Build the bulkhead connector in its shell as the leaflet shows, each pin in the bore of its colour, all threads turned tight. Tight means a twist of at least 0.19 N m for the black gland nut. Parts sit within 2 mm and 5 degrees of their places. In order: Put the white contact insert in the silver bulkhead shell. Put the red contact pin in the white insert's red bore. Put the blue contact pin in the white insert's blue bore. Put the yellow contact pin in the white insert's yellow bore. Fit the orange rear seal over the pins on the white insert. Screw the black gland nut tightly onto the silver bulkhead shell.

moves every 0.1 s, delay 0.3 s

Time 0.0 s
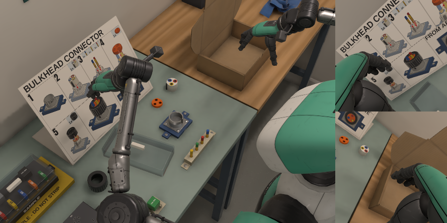C549 R573707487500600501422500562096t515488623i521606624m504606625r487607622l472604602e670664440 L465706437500600501578500437096t515512623i521394624m504394625r487393622l472396602e478696345

hold
Re501508504
Re502520511
Re502528515
R500499500e501528515
Re499526514
Re498524512
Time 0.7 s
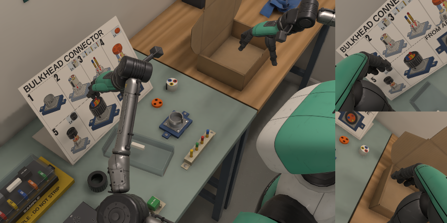C549 R573707487500600501422500562096t515488623i521606624m504606625r487607622l472604602e671668442 L465706437500600501578500437096t515512623i521394624m504394625r487393622l472396602e478696345

Re497522511
Re497518509
hold
hold
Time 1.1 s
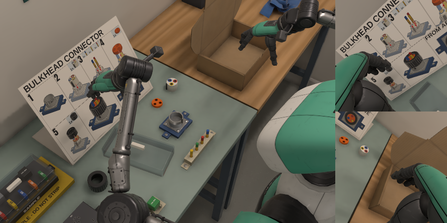C549 R573707487500600501422500563096t515488623i521606624m504606625r487607622l472604602e671679448 L465706437500600501578500437096t515512623i521394624m504394625r487393622l472396602e478696345

hold
hold
hold
Ri499500500m500491500r500498500
Ri497500500m500470494r500475500l501490505
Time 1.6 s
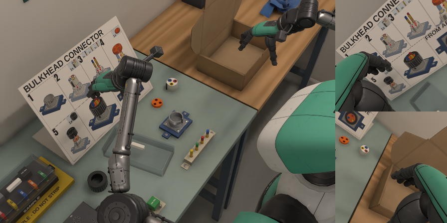C549 R573707487500600501422500563096t515488623i521606624m504606625r487607622l472604602e670684450 L465706437500600501578500437096t515512623i521394624m504394625r487393622l472396602e478696345

Ri495500500m501448474r501445484l504460505
Ri495500500m502451454r502442458l507438483
Rm502472458r502465448l506450456
Rm501492477r501489468l503478457
Rl500499478
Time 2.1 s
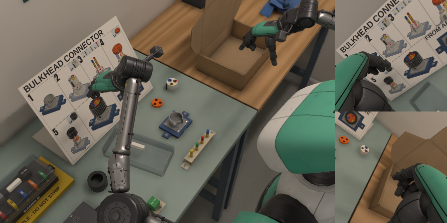C549 R573707487500600501422500563080t515488623i517605624m505560608r488562613l475574609e670683450 L465706437500600501578500437096t515512623i521394624m504394625r487393622l472396602e478696345

Rm500500498r501500498l500501494
Rr501500498l501500498
Rr500500498l501500498
Rr500500498
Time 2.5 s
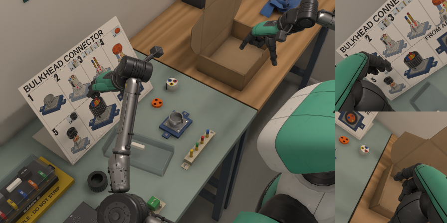C549 R573707487500600501422500563072t515488623i515605624m506544575r490540570l479538563e670683450 L465706437500600501578500437096t515512623i521394624m504394625r487393622l472396602e478696345

Rr500500498l500500498
Rr500500498
Rl500500499
hold
R498500499t500503501i500491502
R491503498t500509502i500486502
R481506497500501500500t500511501i500484501
R469511496500502500500t500512500i500489500
R458515496500503500500t500510500i500490500
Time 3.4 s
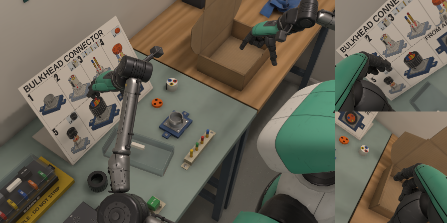C549 R572707487500600501422500563070t515488623i515603624m506544574r490540567l479539560e670684450 L465706437500600501578500437096t515512623i521394624m504394625r487393622l472396602e478696345

R449518496500504500500t500511500i500495500
R443521496500505500500t500505500i500496500
R440522496500507500500t500515499i501486498m500500499r500501498l500501499
R439524498501508500500t500501500i500499500m500499500r500501499l500501500e432528522
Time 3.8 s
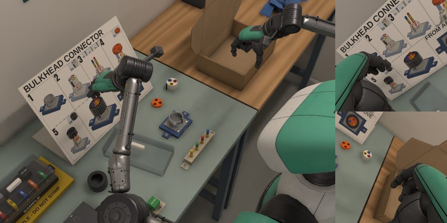C549 R560711485500600501424500565047t515503624i515585626m506544574r490540567l479539560e660688460 L465706437500600501578500437096t515512623i521394624m504394625r487393622l472396602e478696345

R440525502501510500500t500503500i500499500
R442527506501512500500t500498500i500506501m500500501r500500501
R446530514501516500500i500503500
R451532523501520501500
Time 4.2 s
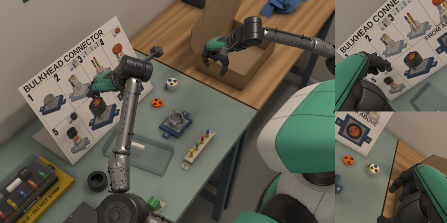C549 R536721484501600500430501572029t515515624i516575625m506544574r490540565l479539559e633702474 L465706437500600500578500437096t515512623i521394624m504394625r487393622l472396602e478696345

R461534533501524501500
R471536540501527501500e460507492
R480534540501525501500
R486530533501520501500
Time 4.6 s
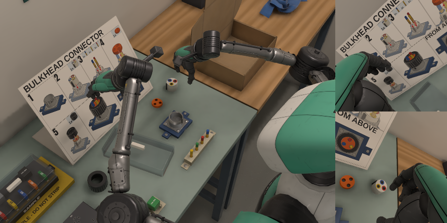C549 R513733490501600499448501585034t515513624i515581625m506543575r490540566l479540560e607709474 L465706437500600501578500437096t515512623i521394624m504394625r487393622l472396602e478696345

R493524521501513500500
R498518511501507500500
R500509506
hold
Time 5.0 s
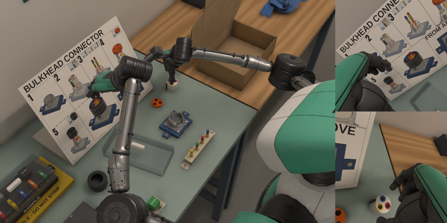C549 R503747505500600499479501598034t515513624i515581625m506543575r490540566l479540560e592712471 L465706437500600501578500437096t515512623i521394624m504394625r487393622l472396602e478696345

hold
hold
hold
R508504499
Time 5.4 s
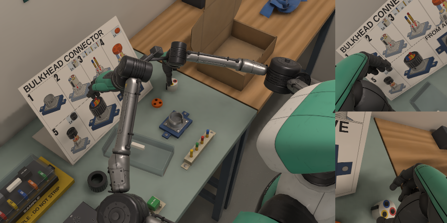C549 R502752507500600500485500599034t515513624i515581625m506543575r490540566l479540560e590714469 L465706437500600501578500437096t515512623i521394624m504394625r487393622l472396602e478696345

R514509498t500503500i500497500
R512514499t500505500i500495500
R505515500t500505500i500495500
R501511499t500504500i500495500
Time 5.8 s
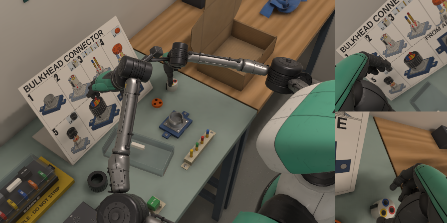C549 R504754507500600500485500599034t515513624i515581625m506543575r490540566l479540560e591714470 L465706437500600501578500437096t515512623i521394624m504394625r487393622l472396602e478696345

Rt500504500i500495500
Rt500504500i500495500
R500499500t500504500i500495500
Rt499500500i500499500
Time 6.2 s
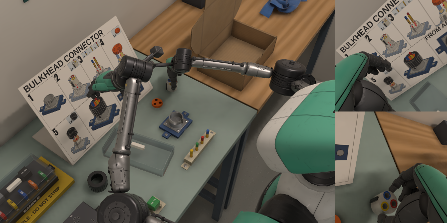C549 R506759507500600500485500599026t515519624i515575625m506543575r490540566l479540560e595717470 L465706437500600501578500437096t515512623i521394624m504394625r487393622l472396602e478696345

Rt500507499i500493499m500500498r500500499l500500499
Rt501514497i501486497m500500497r500500497l500500497
Rt502519495i502482495m500500497
R500498500m500500497r500500497l501500497
R500490499500499501500t501519496i502481495m500500497r500500497
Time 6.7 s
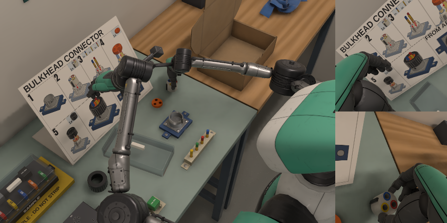C549 R506759507500600500485500599022t515520625i515572626m506543574r490540566l479540560e595717470 L465706437500600501578500437096t515512623i521394624m504394625r487393622l472396602e478696345

R498481497500497501500m500500497r500500497l501501498
R489476488501488500500i503481495m500500497r500500497l500500498
R479476477501479500500e496490502
R471479468500471500500m500500497r500501497l500500498
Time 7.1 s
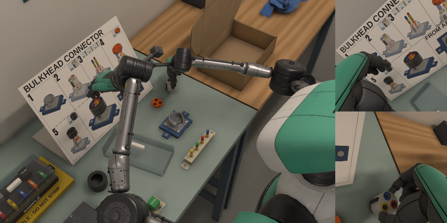C549 R506757507500600500485500599020t515522624i515571625m506544570r490540562l479540556e595716470 L465706437500600501578500437096t515512623i521394624m504394625r487393622l472396602e478696345

R467481464500466500500
R466485462500464500500m500500497l500501498
R469486464500464500500m500501498r499501498
R475487466500464500500
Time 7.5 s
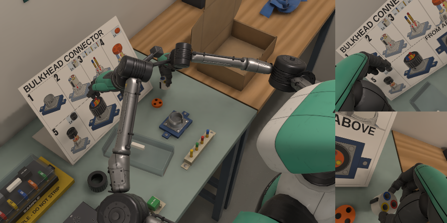C549 R498748499500600501459499591020t515522624i515570625m506544566r491540559l479540554e593713471 L465706437500600501578500437096t515512623i521394624m504394625r487393622l472396602e478696345

R483487469499464501500
R492487471499464501500m500501499r500502499l500501499e501495502
R500486475500465501500
R510486479500465500500
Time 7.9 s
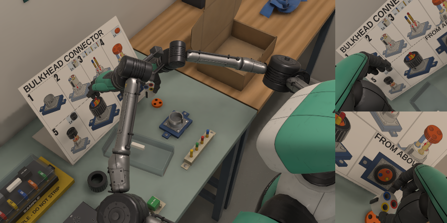C549 R485742484500600501419500558021t515522624i516571625m506544564r490542556l478541552e588712469 L465706437500600501578500437096t515512623i521394624m504394625r487393622l472396602e478696345

R519487481499464500500
R528488485499464500500
R535489487499464500500
R540492489499464500500
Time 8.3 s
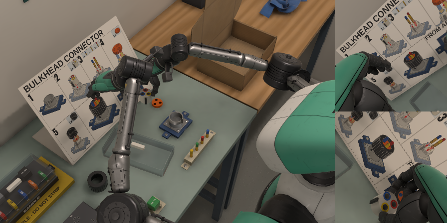C549 R484736473500600501401500510021t515522624i516571625m506545563r490543556l478542551e590710470 L465706437500600501578500437096t515512623i521394624m504394625r487393622l472396602e478696345

R541499490499465499500
R535512492500470499500
R528524493500476499500
R517527496499486499500t502520495
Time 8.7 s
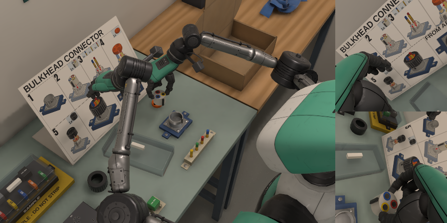C549 R497732467499600501409499459021t515522624i516570625m506545563r490543556l478542551e597711472 L465706437500600501578500437096t515512623i521394624m504394625r487393622l472396602e478696345

R507522499499494499500e506505499
R502513500
hold
hold
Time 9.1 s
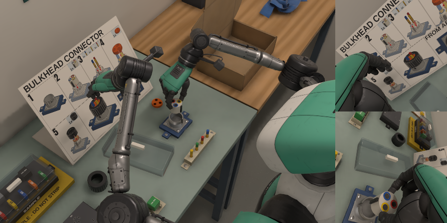C549 R509740464499600501428500431021t515522624i516571625m506545563r490543556l478542551e603715472 L465706437500600501578500437096t515512623i521394624m504394625r487393622l472396602e478696345

hold
hold
R500502499500501500500
R500504499500502500500
R500505499500502500500
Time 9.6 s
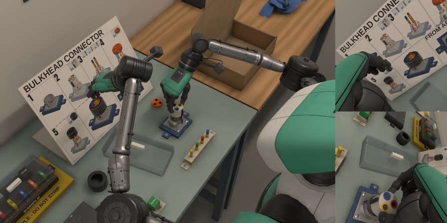C549 R509743464500600500429500430021t515522624i516571625m506545563r490543556l478542551e604715472 L465706437500600501578500437096t515512623i521394624m504394625r487393622l472396602e478696345

R500505499500502500500
R499506498500502500500
R500506499
R500505499
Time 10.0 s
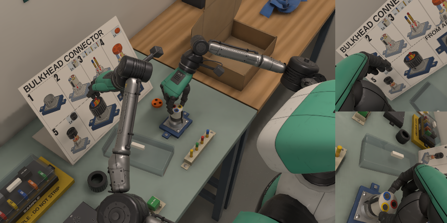C549 R509745464500600500427500431021t515522624i516571625m506545563r490543556l478542551e604716472 L465706437500600501578500437096t515512623i521394624m504394625r487393622l472396602e478696345

R500505500
R500505500
R500506500
R500505500
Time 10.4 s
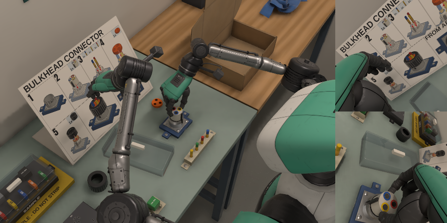C549 R509747463500600500426500432021t515522624i516571625m506545563r490543556l478542551e605717472 L465706437500600501578500437096t515512623i521394624m504394625r487393622l472396602e478696345

R500505499t503519495i502481495
R500505499
R500506500
R500506500
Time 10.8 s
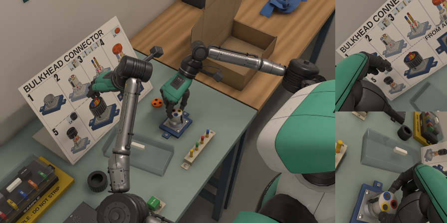C549 R509750463500600500426500432021t515522624i516571625m506545563r490543556l478542551e605718472 L465706437500600501578500437096t515512623i521394624m504394625r487393622l472396602e478696345

R501505500
R501504499
R500502500
hold
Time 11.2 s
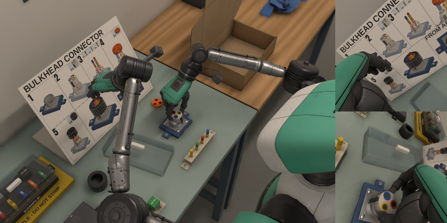C549 R509753463500600500426500432021t516522624i515570625m506545563r490543556l478542551e605719471 L465706437500600501578500437096t515512623i521394624m504394625r487393622l472396602e478696345

hold
R500501500t501516496i502484496
Rt500507499i501493499
Rt500499500i500501500
Rt500499500i500501500
Rt500499500i500502500
R500498500t500498500i500502500
R500490500t500496500i500504500m500500501
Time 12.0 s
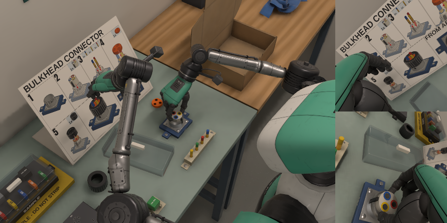C549 R509753463500600500426500432023t516521624i515571625m506545563r490543556l478542551e606719471 L465706437500600501578500437096t515512623i521394624m504394625r487393622l472396602e478696345

R502482498500501500500t499503500i500497500m500498512r500497511l501497509
R511478488500505500500t499509500i500494500
R521479478500510500500t499508500i500492500r500498508
R531486469500515499500t500507499i501493499m500500501r500500501l500500501
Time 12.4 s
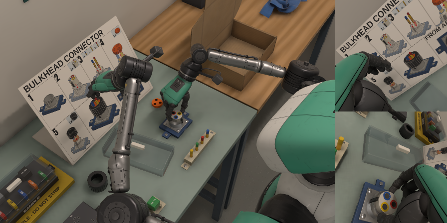C549 R509752463500600500426500432027t516518624i515575625m506545563r490543556l478542551e605719471 L465706437500600501578500437096t515512623i521394624m504394625r487393622l472396602e478696345

R536495463499517499500t500501500i500498500m500501500r500500501l500500501
R536502462499516499500t500499500i500499500r500500501e543489500
R531505466499514500500t500506499i500493499m500500499r500500499l500500499
R520510477499510500500t500501500i500498500m500500501r500500499l501500500
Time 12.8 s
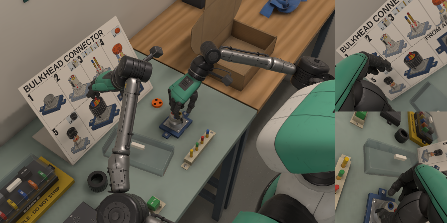C549 R516744455500600501418500443014t515526624i515567625m506543574r490540566l479539559e615716473 L465706437500600501578500437096t515512623i521394624m504394625r487393622l472396602e478696345

R510514489499505499500t500503500i500497500m500500501
R504510496t500509498i501492498m500500498r500500498l500501498
R501504499t500501500i500498500m499500500r500500501l500501500
R500500500500500500500t500497501i500504501m500500501r500500501l500500501
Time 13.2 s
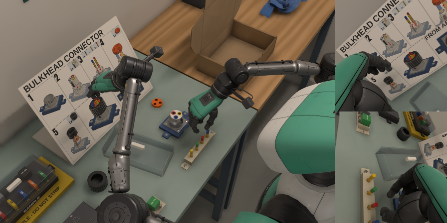C549 R529746442500600500408500460008t515530624i515563625m506543573r490540566l479539559e631712472 L465706437500600501578500437096t515512623i521394624m504394625r487393622l472396602e478696345

Ri499506501
R500500500
R499505500
R499511501500500501500t500504500i500498500
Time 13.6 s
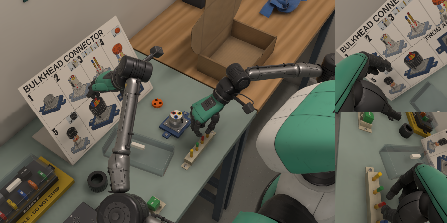C549 R530749441501600500408500462006t515532624i516561625m506544574r490540566l479539559e632713472 L465706437500600501578500437096t515512623i521394624m504394625r487393622l472396602e478696345

R499514501t500506500i500496500
R500513501
R500507500t500505500i501496500
R500502500t500504500i501496500
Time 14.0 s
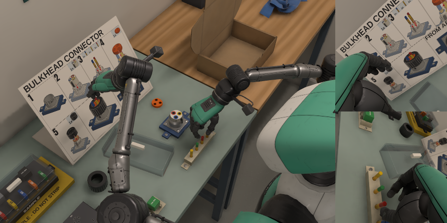C549 R529751441500600500408500462009t515530624i515563625m507544574r490540566l479539560e632713472 L465706437500600501578500437096t515512623i521394624m504394625r487393622l472396602e478696345

Rt500504500i501496500
Rt500501500i500499500
Rt500506498i500495498m500500499r500500499l500500499
Rt501511496i501490496m500500497r500500497l500500497
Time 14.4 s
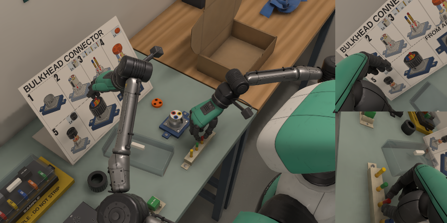C549 R529754441500600500408500462000t515536625i516559625m507544574r490540566l479539560e632714471 L465706437500600501578500437096t515512623i521394624m504394625r487393622l472396602e478696345

R500498500t501513495i502488495l501500497
R500491500i502489496m500500497r500500497
R500481500i502489496m500500497r500500497l501501497
R499469501m500500497r500500497
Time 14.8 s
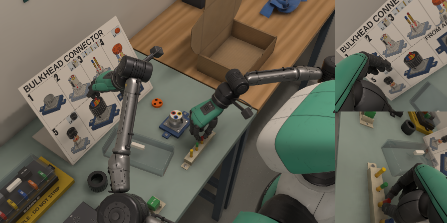C549 R529754441500600500408500462000t515538624i516557625m507544573r490540564l479539558e632714471 L465706437500600501578500437096t515512623i521394624m504394625r487393622l472396602e478696345

R496461504500501500500m500500497r500500497l500500498
R485465516500504500500m500500497r500500497l500500498
R472476528500506500500
R465486536500508500500m500500497r500501498l500501498
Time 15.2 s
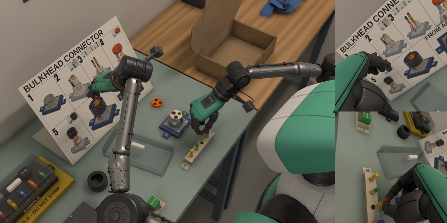C549 R529745442499600500408499462000t515538624i516557625m507544569r490540561l479540555e631713472 L465706437500600501578500437096t515512623i521394624m504394625r487393622l472396602e478696345

R463491538500508500500e467500503
R465496535500507500500m500500497r500501499
R470499531501507500500
R480507521501505500500m500501498r499501499l500501499
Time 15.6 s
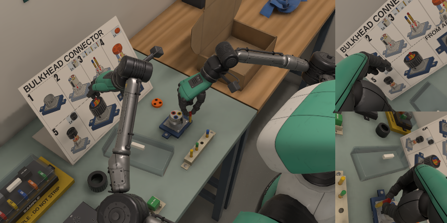C549 R518736454500600499404499471000t515538624i516557625m507544565r490541558l479540552e621713474 L465706437500600501578500437096t515512623i521394624m504394625r487393622l472396602e478696345

R490512511
R496510504501501501500
Rt502512496r500501499
hold
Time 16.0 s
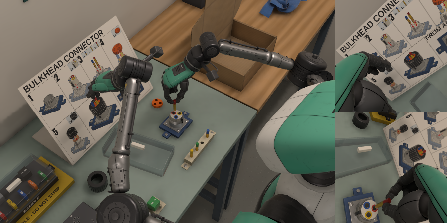C549 R507737465500600499402500478000t515538624i516557625m507545563r490541557l478541551e610713474 L465706437500600501578500437096t515512623i521394624m504394625r487393622l472396602e478696345

hold
R501501500
R501503500
R501505500
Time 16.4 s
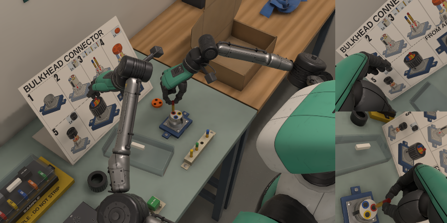C549 R506738465500600500402500479000t515538624i516557625m507545563r490542556l478542551e610714474 L465706437500600501578500437096t515512623i521394624m504394625r487393622l472396602e478696345

R500506500
R500505500
R500505500
R500506500
